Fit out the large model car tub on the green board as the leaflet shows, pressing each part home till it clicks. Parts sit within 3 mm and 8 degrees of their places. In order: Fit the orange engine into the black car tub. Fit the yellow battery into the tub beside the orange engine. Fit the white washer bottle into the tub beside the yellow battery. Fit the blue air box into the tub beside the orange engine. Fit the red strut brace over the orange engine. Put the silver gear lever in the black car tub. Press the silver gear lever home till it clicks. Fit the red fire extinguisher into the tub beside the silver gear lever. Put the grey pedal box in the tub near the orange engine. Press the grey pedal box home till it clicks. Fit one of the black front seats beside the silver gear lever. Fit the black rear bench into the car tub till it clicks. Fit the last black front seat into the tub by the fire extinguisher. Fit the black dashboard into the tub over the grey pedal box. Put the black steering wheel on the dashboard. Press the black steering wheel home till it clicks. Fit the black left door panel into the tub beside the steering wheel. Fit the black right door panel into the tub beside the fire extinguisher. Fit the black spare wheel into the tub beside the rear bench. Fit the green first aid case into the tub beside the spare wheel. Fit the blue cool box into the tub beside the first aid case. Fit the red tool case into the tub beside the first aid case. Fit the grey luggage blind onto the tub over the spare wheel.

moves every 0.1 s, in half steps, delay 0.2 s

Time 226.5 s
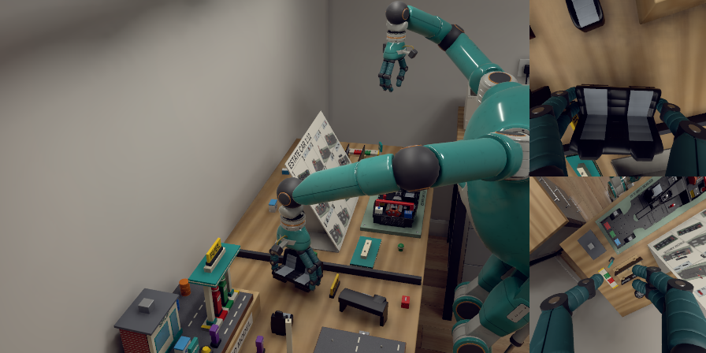C528 R602646683500600500425500434040t500471645i512528647m488528647e659619720 L511710520499600500420499560105t500562646i512440647m488440647e574624486

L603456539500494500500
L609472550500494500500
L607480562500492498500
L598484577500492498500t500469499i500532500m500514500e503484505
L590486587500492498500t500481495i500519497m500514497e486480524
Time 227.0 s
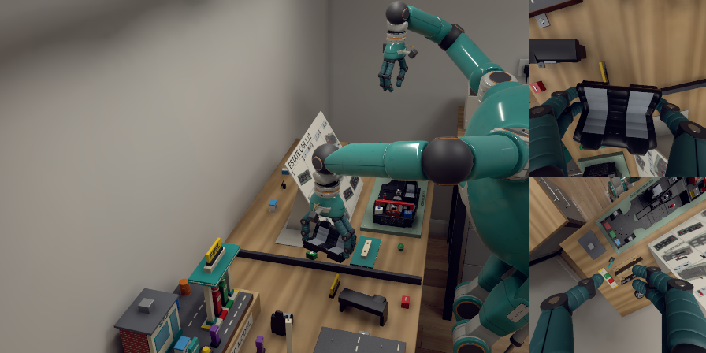C528 R602647683500600500425500434040t500471645i512528647m488528647e659620720 L537697531498600500417499555083t500550647i512445648m488455648e585619477

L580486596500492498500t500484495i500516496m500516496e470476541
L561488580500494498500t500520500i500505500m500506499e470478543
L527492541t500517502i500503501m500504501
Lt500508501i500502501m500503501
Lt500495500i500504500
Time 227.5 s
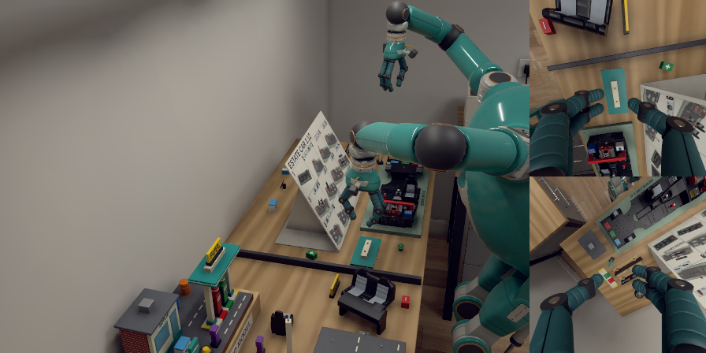C528 R602647683500600500425500434040t500471645i512528647m488528647e658620720 L558693553499600500413499550042t500532645i512474646m488473646e580614485

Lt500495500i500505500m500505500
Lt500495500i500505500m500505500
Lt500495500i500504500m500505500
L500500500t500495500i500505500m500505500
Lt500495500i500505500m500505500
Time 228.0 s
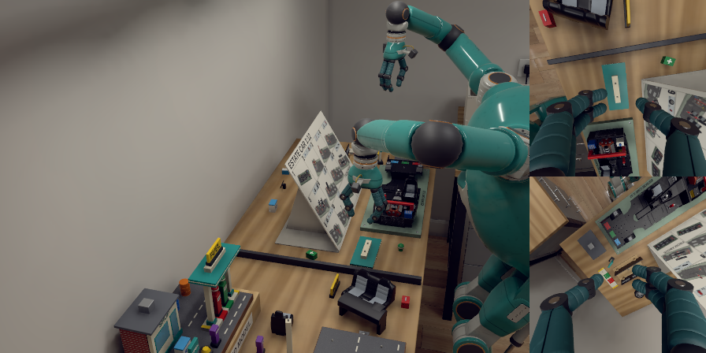C528 R602646683500600500425500434040t500471645i512528647m488528647e659620720 L557693553499600500413499550037t500533645i512479646m488478647e580614485

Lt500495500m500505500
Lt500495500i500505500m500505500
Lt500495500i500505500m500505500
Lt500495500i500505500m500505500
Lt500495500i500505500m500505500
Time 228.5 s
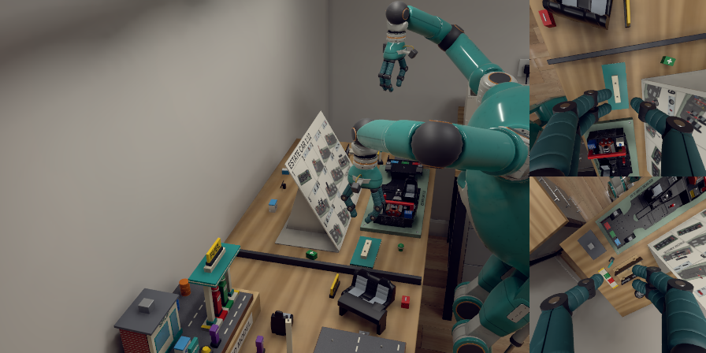C528 R602647683500600500425500434040t500471645i512528647m488528647e659620720 L557693553499600500413499550023t500525645i512485646m488485647e580614485

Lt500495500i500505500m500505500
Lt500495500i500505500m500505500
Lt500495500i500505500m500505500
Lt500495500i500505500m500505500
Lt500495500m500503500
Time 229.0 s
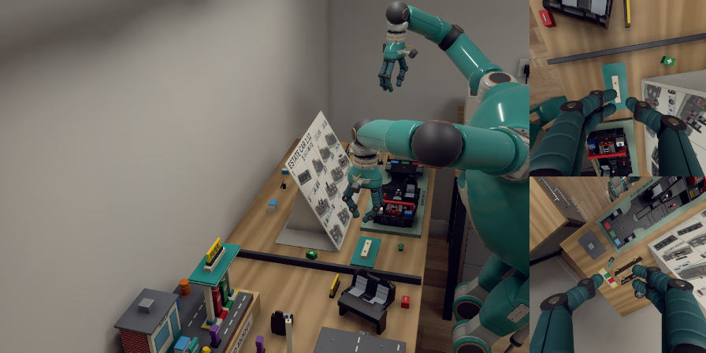C528 R602647683500600500425500434040t500471645i512528647m488528647e659620720 L557693553499600500413499550009t500518645i512492647m488492647e580614485

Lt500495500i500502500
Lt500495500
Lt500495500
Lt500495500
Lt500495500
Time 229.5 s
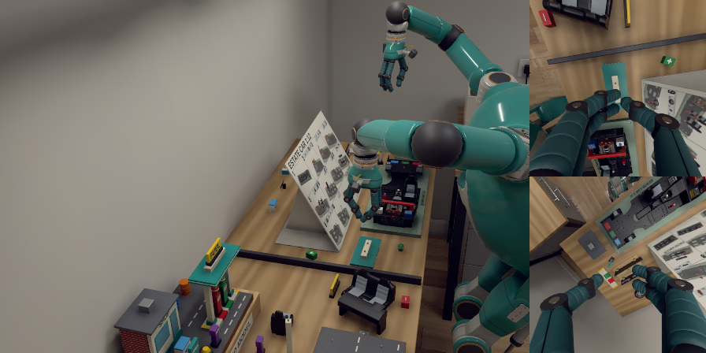C528 R602647683500600500425500434040t500471645i512528647m488528647e659620720 L557693553499600500413499550000t500511646i512496647m488496647e580614485

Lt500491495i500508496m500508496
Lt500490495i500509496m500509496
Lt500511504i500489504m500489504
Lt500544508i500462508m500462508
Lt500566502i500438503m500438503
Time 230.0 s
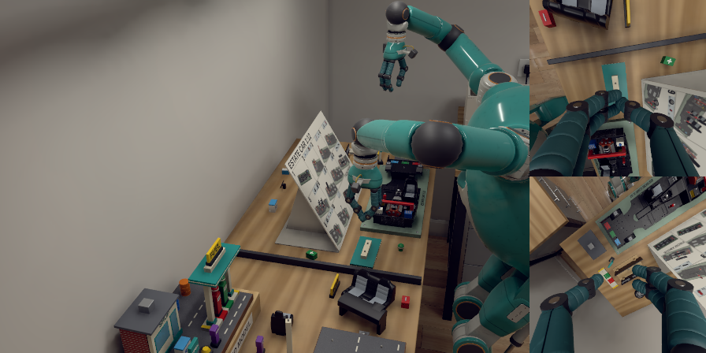C528 R602647683500600500425500434040t500471645i512528647m488528647e659620720 L557693553499600500413499550000t500505644i512498646m488498646e580614485

Lt500553499
Lt500530495i500466496m500466496
Lt500515495i500478494m500478494
Lt500509496
hold
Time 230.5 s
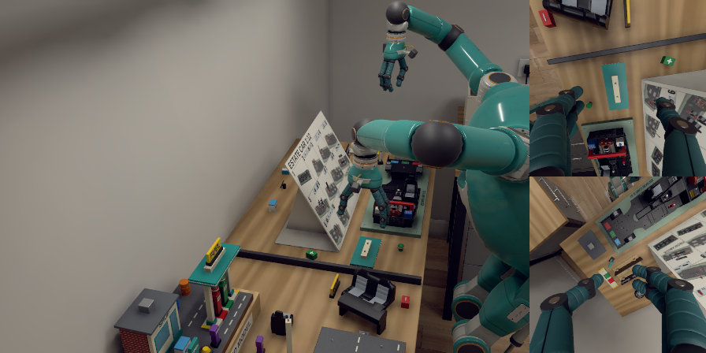C528 R602647683500600500425500434040t500471645i512528647m488528647e659620720 L557693553499600500413499550115t500569648i512437650m488437650e580614485

B501500502
Lt500501500 B504499512
Lt500499500 B511498529
B518498546
B522498556
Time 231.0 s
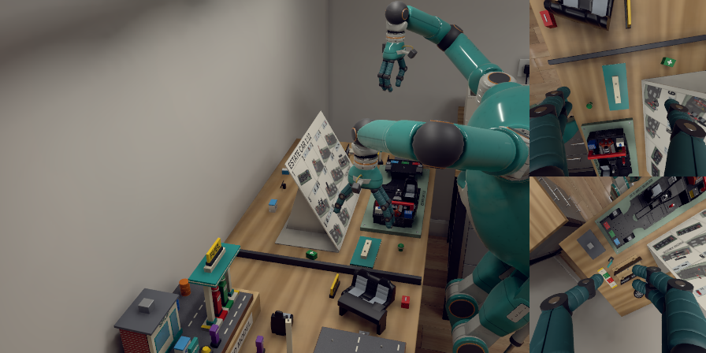C528 R599646682500600500426500432040t500471645i512528647m488528647e651620721 L558693550499600500412499548126t500576645i512426647m488426647e582614482

B523498559
B521498554
B516498543
B509499525
hold
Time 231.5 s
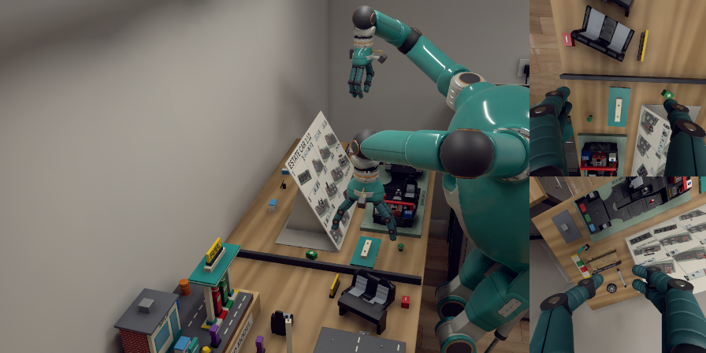C528 R569647669500600500442500419040t500471645i512528647m488528647e614620718 L555693532499600500404499529126t500575645i512426647m488426647e594614470

hold
hold
hold
hold
hold
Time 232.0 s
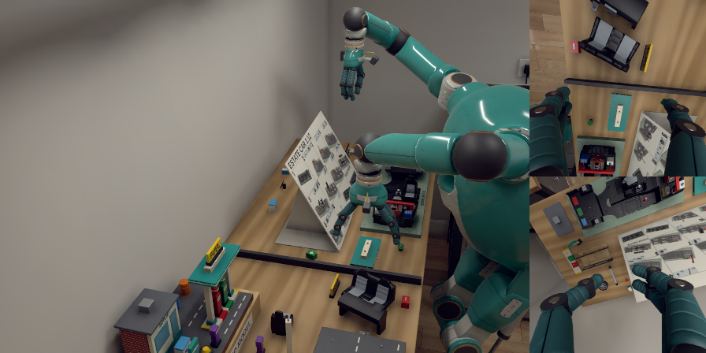C528 R567646667500600500444500417040t500471645i512528647m488528647e612620717 L556693530499600500404499526126t500575645i512426647m488426647e595614470

hold
hold
hold
hold
L499502484500508500500t500494500i500505500m500505500
L496506465500518500500
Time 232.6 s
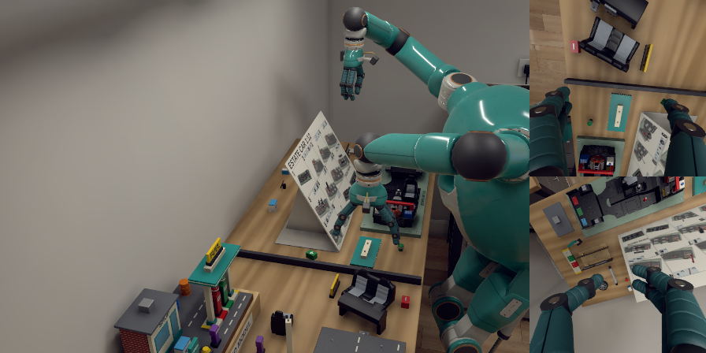C528 R566647667500600500444500417040t500471645i512528647m488528647e611620717 L556693530499600500404499526126t500575645i512426647m488426647e595614470

L496508446500528500500i500505500m500505500
L492512433500536500500t500498501i500502501m500502501
L492516423500542500500t500489503i500509502m500508502
L492522421500544500500t500497502i500503501m500503501
L495534440498532500500t500490503i500509502m500509502
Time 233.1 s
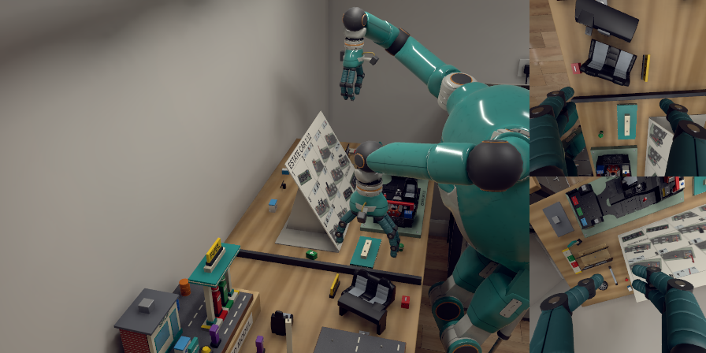C528 R566646667500600500444500417040t500471645i512528647m488528647e611620717 L554695517499600500412499548120t500569646i512432647m488432647e604618462

L498544467498518502500t500506498i500496498m500497498
L498536489
L500522498i500494498
L500512500500500500500m500497499
L500508502
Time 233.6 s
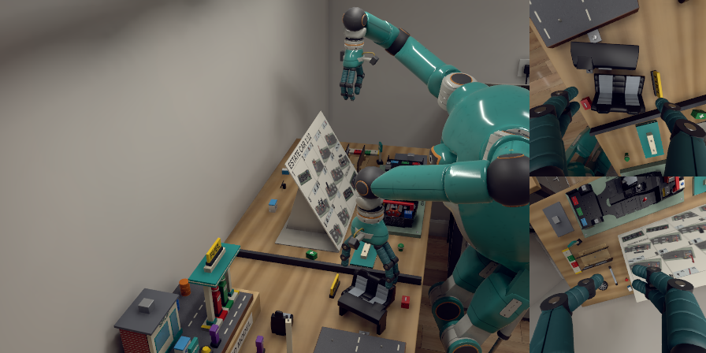C528 R566647667500600500444500417040t500471645i512528647m488528647e611620717 L553704506499600500424499565116t500567646i512434647m488435647e607622460

hold
L500502500
hold
hold
hold
L498512502
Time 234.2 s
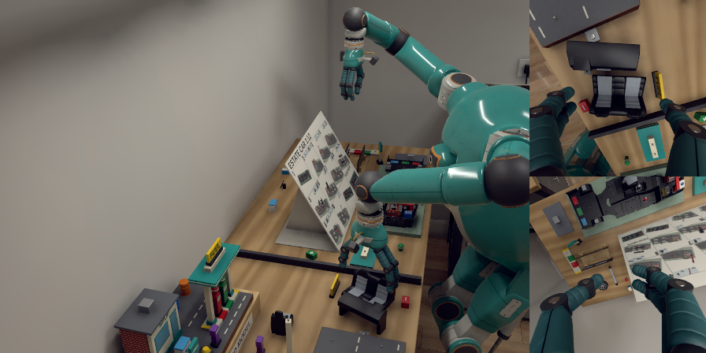C528 R566646667500600500444500417040t500471645i512528647m488528647e611620717 L553706506499600500424500565119t500569645i512432647m488433646e606622460

L496528501e484500507
L496544501500500498500e478498510
L498552502e476504510
L500554500e479512506
L502550500
L500536500
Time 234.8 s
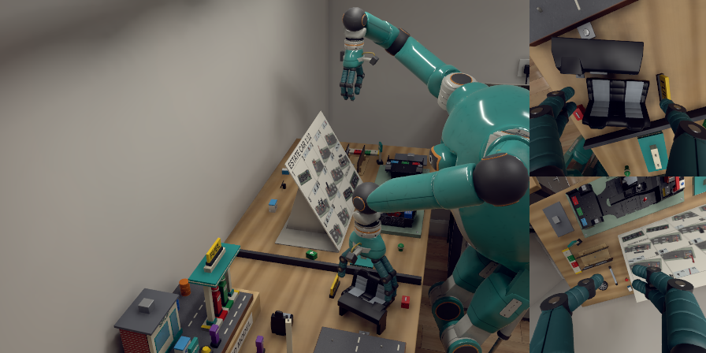C528 R566647667500600500444500417040t500471645i512528647m488528647e611620717 L552716506500600500424500565119t500569645i512432647m488433646e601623462

L500520500
L500510500
L500508500
hold
hold
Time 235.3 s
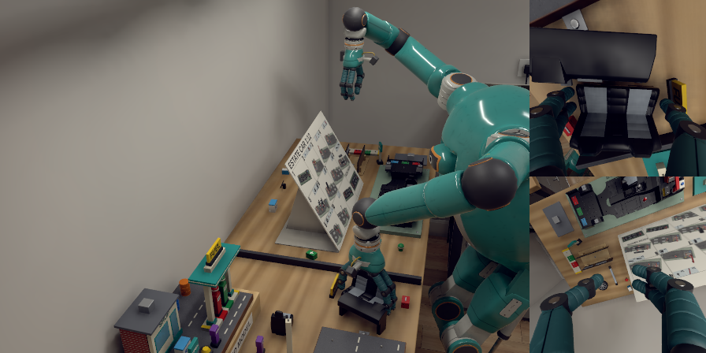C528 R566646667500600500444500417040t500471645i512528647m488528647e611620717 L552723506500600500424500565119t500569645i512432647m488433646e598625463

Lt500495500i500504500m500505500
Lt500494500i500505500
Li500505500m500505500
Lt500497500i500505500m500505500
Lt500501500i500505500m500505500
Li500501500m500501500
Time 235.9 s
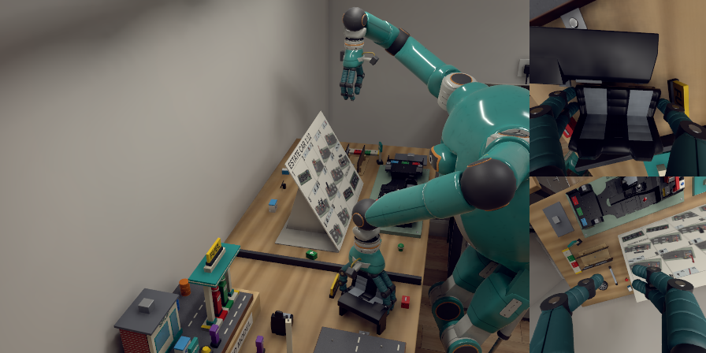C528 R566647667500600500444500417040t500471645i512528647m488528647e611620717 L552723506500600500424500565109t500564645i512437647m488437646e598625463

Lt500489503i500507502m500507502
Lt500476503i500514502m500515502
Lt500468502i500522502m500522502
Lm500523501
Lt500469500i500524501m500525501
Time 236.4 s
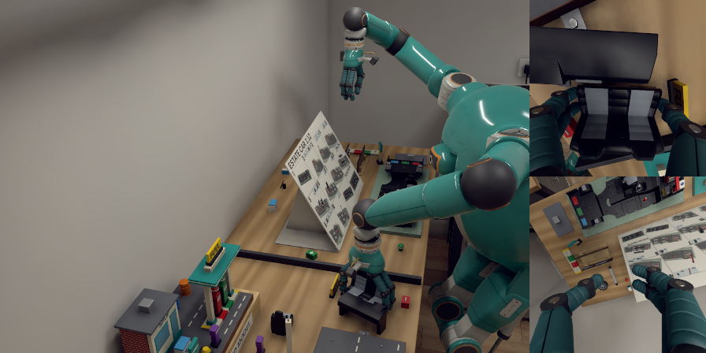C528 R566647667500600500444500417040t500471645i512528647m488528647e611620717 L552723506500600500424500565105t500562646i512440647m488440647e598625463

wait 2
L500486498
L500470498
L500448500
L500432502
L501410504
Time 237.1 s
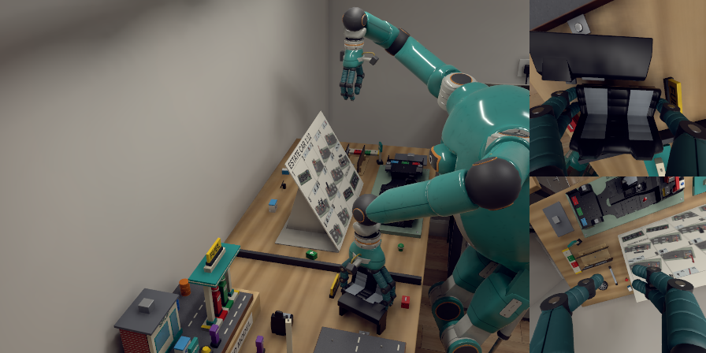C528 R566647667500600500444500417040t500471645i512528647m488528647e611620717 L552717506500600500424500565105t500562646i512440647m488440647e601623462

L504400513
L512410545500496500500
L522430579500494500500e480468521
L528456603500492500500
L530478615500490498500
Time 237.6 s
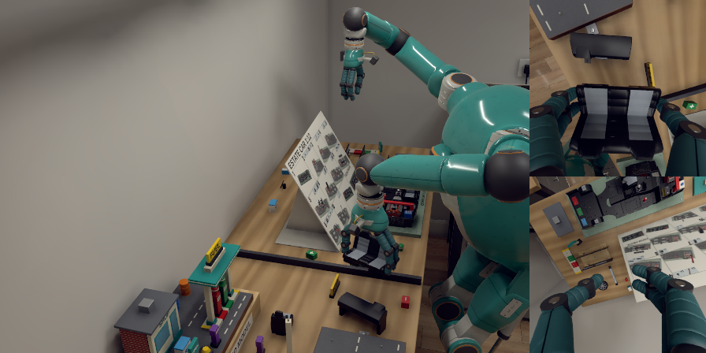C528 R566646667500600500444500417040t500471645i512528647m488528647e611620717 L555694515499600500423499563105t500562646i512440647m488440647e604618462

L532490618500490498500
L534490618500490500500e428464570
L534490618500490500500e430460583
L534488618502490498500e434464594
L533488620502490500500e439466601
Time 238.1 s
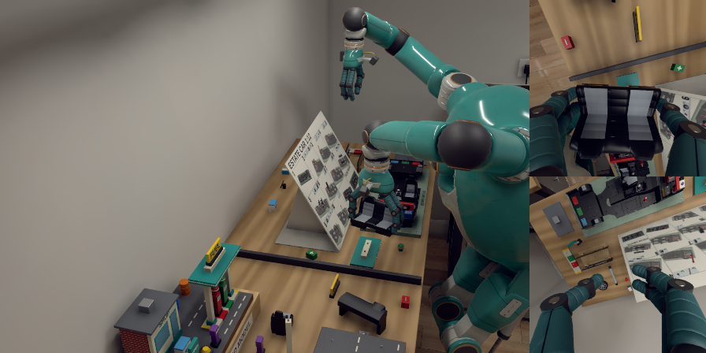C528 R566647667500600500444500417040t500471645i512528647m488528647e611620717 L564690547499600499417500556104t500562646i512440647m488440647e586608480

L534490618502490500500e446470608
L534490618502490498500e455474614
L534490618502490498500e466476618
L536490616500490500500
L540488615502492500500
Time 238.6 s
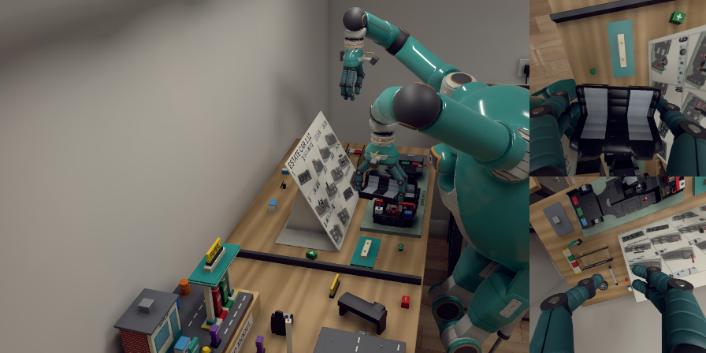C528 R566647667500600500444500417040t500471645i512528647m488528647e611620717 L574686580499600500412500548104t500562646i512440647m488440647e573600511

L542488613502492500500
L544490614502490500500
L549490612502490500500e518490615
L551490611502490500500e526494613
L553494609502490500500e533500610
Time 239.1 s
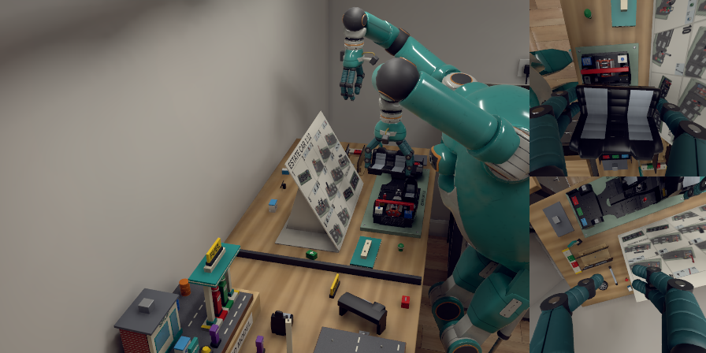C528 R566647667500600500444500417040t500471645i512528647m488528647e611620717 L586684611499600500408499540104t500562646i512440647m488440647e573596544

L556504608502492500500
L553530599502492500500
L545558585502492500500
L532584561
L520596536502498500500
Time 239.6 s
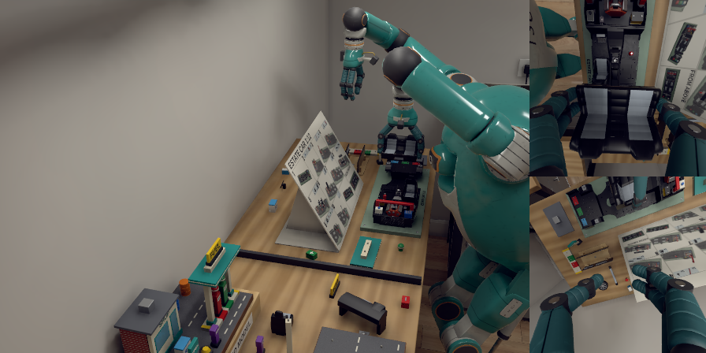C528 R566646667500600500444500417040t500471645i512528647m488528647e611620717 L601689639499600500405499532104t500562646i512440647m488440647e583601573

L509588518502498498500
L503570507
L500548500
L500530498
L500516500
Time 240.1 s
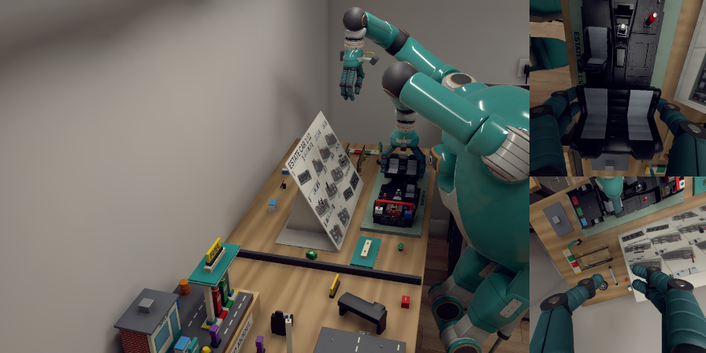C528 R566647667500600500444500417040t500471645i512528647m488528647e611620717 L604710645499600501405499531104t500562646i512440647m488440647e584613584

L500508500
hold
hold
L500500500
hold
hold
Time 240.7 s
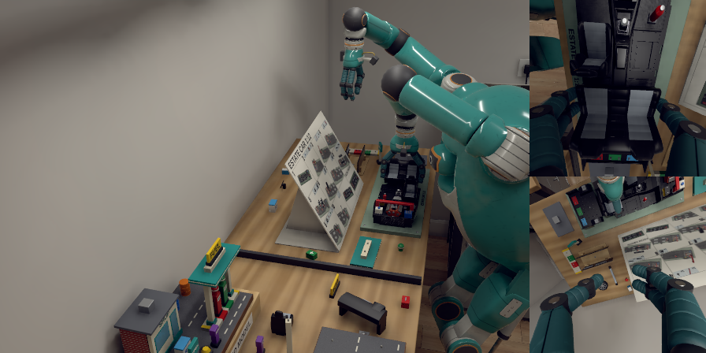C528 R566647667500600500444500417040t500471645i512528647m488528647e611620717 L604713645499600501405499531104t500562646i512440647m488440647e584614584

L500512502
L499524506500502498500
L499524504
L500518502
L500512500
L500506500
hold
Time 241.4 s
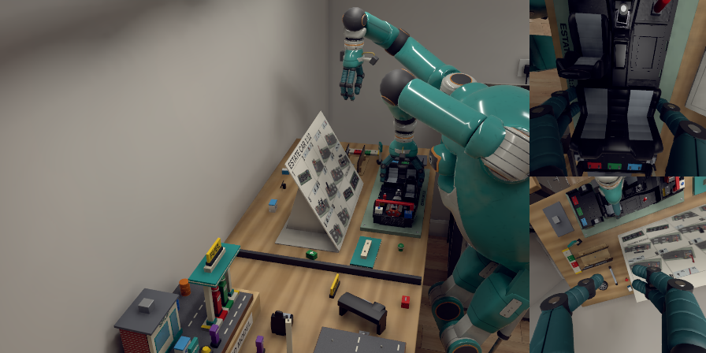C528 R566647667500600500444500417040t500471645i512528647m488528647e611620717 L604718645500600501405500532104t500562646i512440647m488440647e584618586

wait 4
L500508500
L500516500
L500522500
L500526500
hold
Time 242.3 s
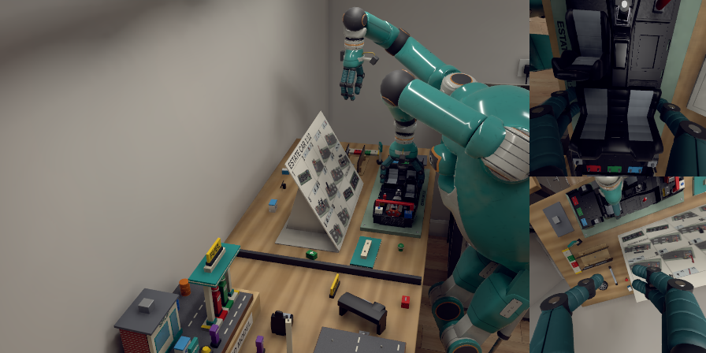C528 R566646667500600500444500417040t500471645i512528647m488528647e611620717 L604718645500600502405499532105t500562646i512440647m488440647e584619586

hold
L500522498
hold
hold
L500510498
L500502498t500477502i500519502m500519502
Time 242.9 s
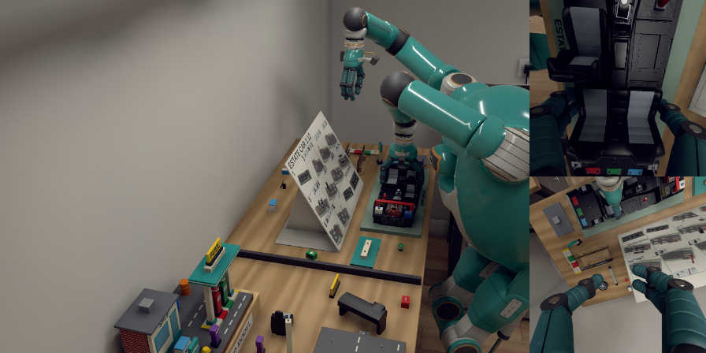C528 R566647667500600500444500417040t500471645i512528647m488528647e611620717 L604719645500600502405500532105t500561646i512440647m488440646e584619586

L500502498t500492501i500506501m500506501
Lt500501500i500499500m500499500
Lt500502500i500498500m500498500
Lt500503500i500497500m500497500
Lt500503500i500496500m500496500
Lt500505500i500495500m500495500
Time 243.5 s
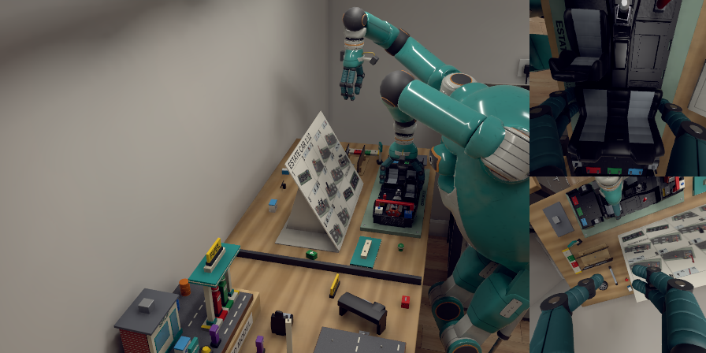C528 R566646667500600500444500417040t500471645i512528647m488528647e611620717 L604719645500600501405500532110t500564646i512437646m488438646e584619586

hold
Lt500502500
hold
hold
hold
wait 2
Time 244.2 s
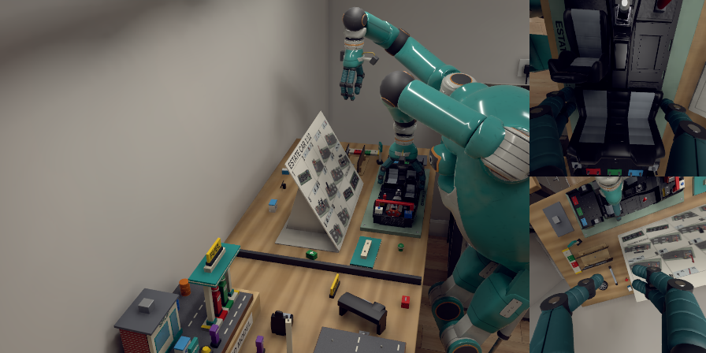C528 R566646667500600500444500417040t500471645i512528647m488528647e611620717 L604719645500600501405500532120t500569646i512432646m488432646e584619586

L500494502
L500488502t500495500i500505500m500505500
L500490502t500494500m500506500
Li500505500
Lt500497500i500505500m500505500
Lt500499500i500505500m500505500
Lt500502500i500501500m500501500
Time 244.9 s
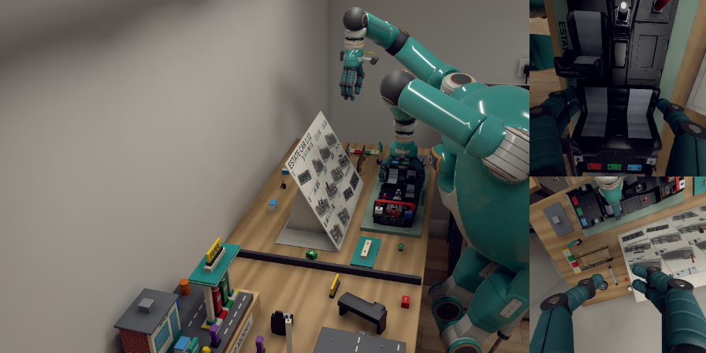C528 R566646667500600500444500417040t500471645i512528647m488528647e611620717 L604717646500600501405500532109t500564646i512438646m488438646e584618586

Lt500489503i500510502m500510502
Lt500473502i500520502m500520502
Lt500463500i500529501m500529501
Lm500529501
Lt500464498i500531500m500531500
hold
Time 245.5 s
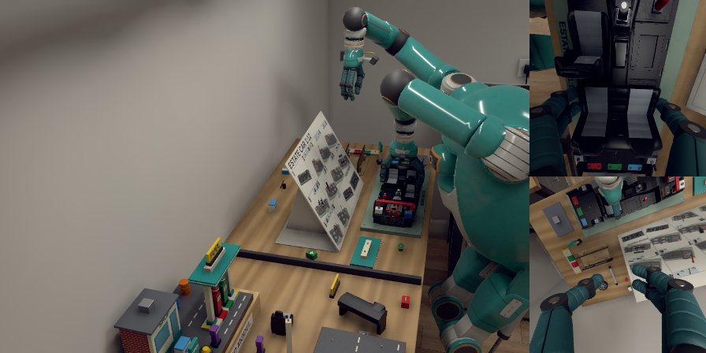C528 R566646667500600500444500417040t500471645i512528647m488528647e611620717 L604717646500600501405500532104t500561646i512440647m488440647e584618586

hold
Lt500464499
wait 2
L500510500t500459497i500534499m500534499
L500518500t500458497i500535499m500535499
L500524500
L498528500t500457497
L500528500
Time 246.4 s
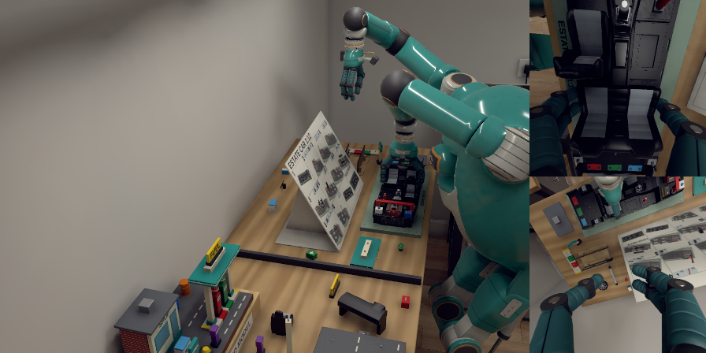C528 R567646666500600500444500417040t500471645i512528647m488528647e611620717 L604718646500600502405499532104t500562646i512440646m488441646e584618586

hold
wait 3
L500514500
L500504500t500468500i500526501m500527501
L500504500500500502500t500489501i500509501m500509501
Lt500501500i500499500m500499500
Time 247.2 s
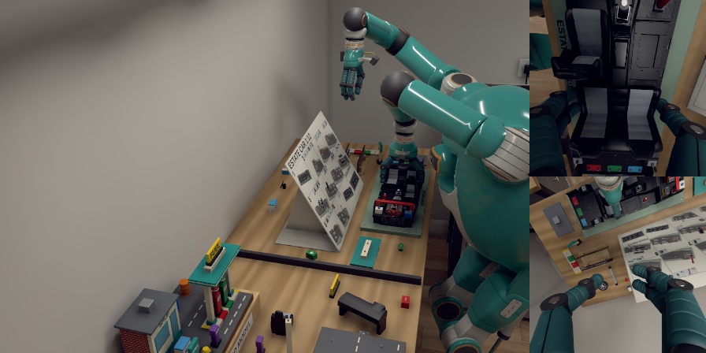C528 R566647667500600500444500417040t500471645i512528647m488528647e611620717 L604718646500600502405500532104t500561646i512440646m488440646e584619586

Lt500502500i500498500m500498500
Lt500503500i500497500m500497500
L500502500t500503500i500496500m500496500
Lt500507500i500493500m500493500
Lt500505500i500496500m500495500
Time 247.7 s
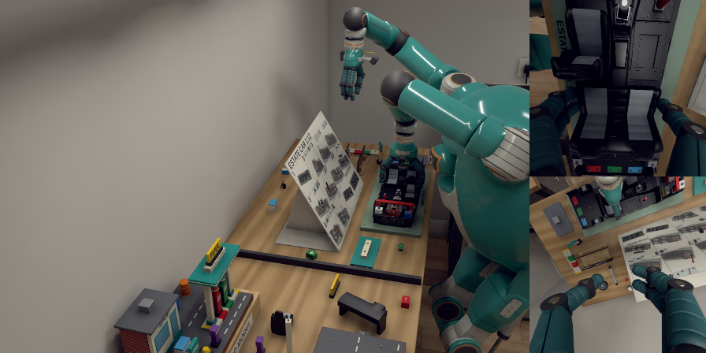C528 R566646667500600500444500417040t500471645i512528647m488528647e611620717 L604718646500600502405499532111t500565645i512437646m488437646e584618586

Li500498501m500498501
Lt500500501
hold
Lt500499500
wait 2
L500482500
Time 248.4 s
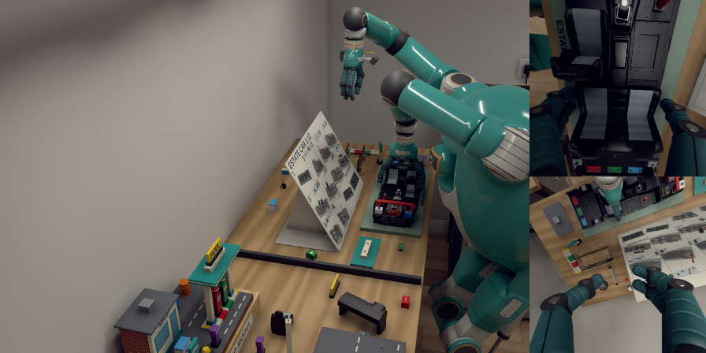C528 R566646667500600500444500417040t500471645i512528647m488528647e611620717 L604718646499600502405499532120t500569646i512432647m488432647e584618586

L500462500
L498438500
L497424495t500496500i500504500m500504500
L483424472500492500500t500488500i500512500m500511500
L465436445498484500500m500511500
L448462417498476498500t500491500i500511500m500511500
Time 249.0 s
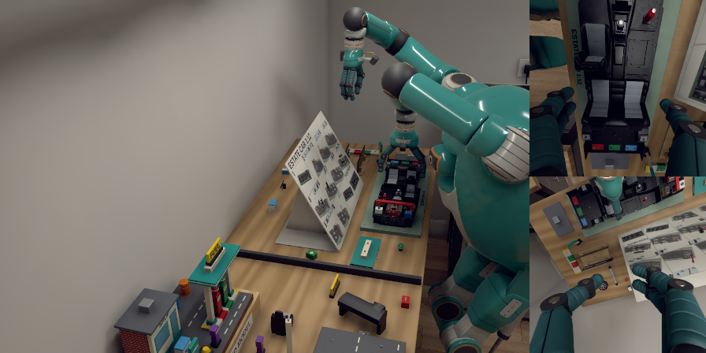C528 R566646667500600500444500417040t500471645i512528647m488528647e611620717 L603704645499600502405499531116t500567645i512434647m488434647e583608579

L437486399500472498500t500495500i500511500m500511500e468460407
L434498391500470500500t500495500i500511500m500511500e471468403
L434498393498470500500t500495500i500511500m500511500e473476400
L434500393498470500500t500493500i500511500m500511500e479484401
L432498392498470500500t500492500i500512500m500511500e486486398
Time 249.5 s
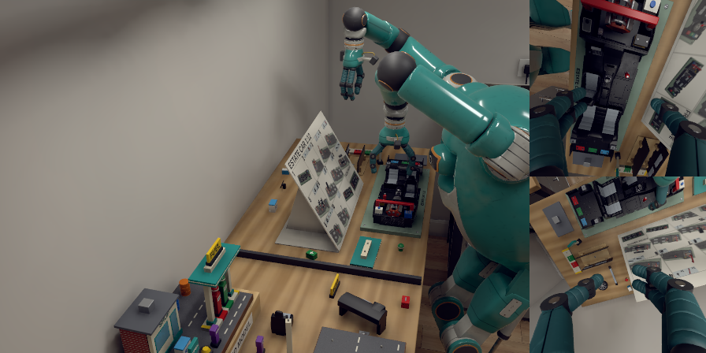C528 R566646667500600500444500417040t500471645i512528647m488528647e611620717 L587697620499600502400499507086t500554646i512452647m488451647e574598554

L434498393498470500500t500491500i500512500m500512500e493488395
L434498393498470500500t500491500i500512500m500512500
L434500393498470500500t500492500i500512500m500512500
L432498392498470500500t500490500i500511500m500511500
L432498392498470500500t500488500i500506500m500506500
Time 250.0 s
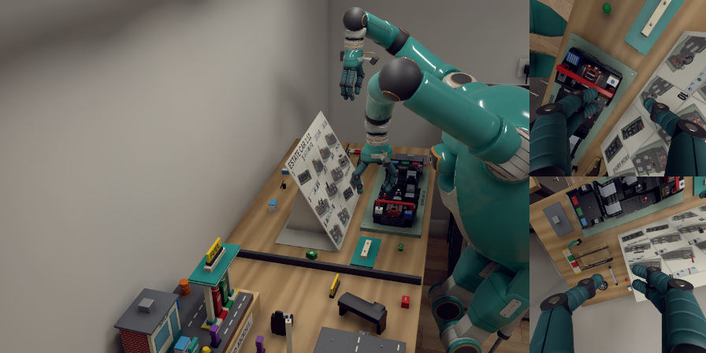C528 R566647667500600500444500417040t500471645i512528647m488528647e611620717 L569696590500600501402500478058t500543646i512468647m488468647e572596525

L434498393498470500500t500488500i500504500m500504500
L434498394500470500500i500501500e525510417
L432498394500470502500t500492498i500508498m500509498
L432496394498470502500t500497500i500501500m500501500
L434498394498470500500t500492498i500506498m500506498e521534429
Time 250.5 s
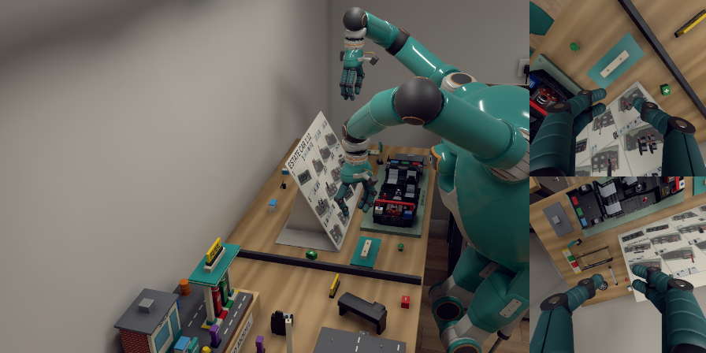C528 R566647667500600500444500417040t500471645i512528647m488528647e611620717 L550696561500600502413501452035t500528646i512477647m488476647e577600500

L434498393498470500500t500499501i500497501m500497501e517538438
L432500392498470500500
L432498394498470502500
L432498394498470502500i500498500m500498500
L432498392500470502500e505532472
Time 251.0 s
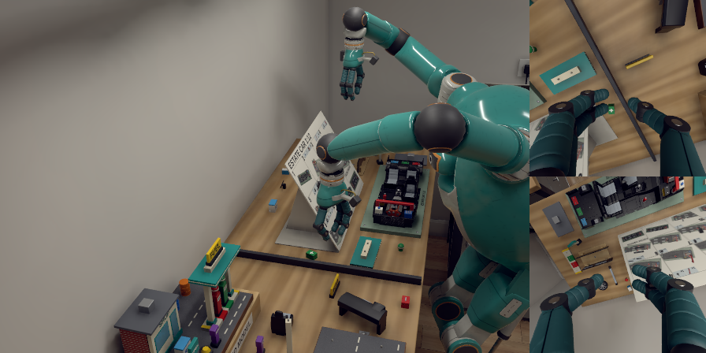C528 R566646667500600500444500417040t500471645i512528647m488528647e611620717 L531695531501600501430501429028t500524645i512478647m488478647e582608484

L432500392500470500500e497534481
L432500392498468500500
L431498396498470502500
L433498396498472502500
L441502402498472502500
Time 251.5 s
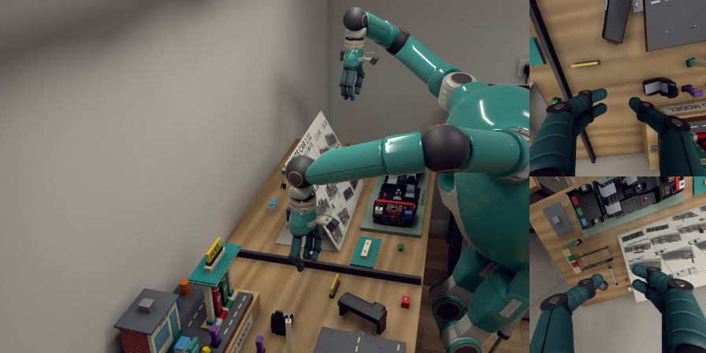C528 R566646667500600500444500417040t500471645i512528647m488528647e612620717 L513695502501600500454501411030t500524646i512477647m488477647e580617481

L454520427500478502500
L468534452500486502500
L484536475
L493528493
L498518500
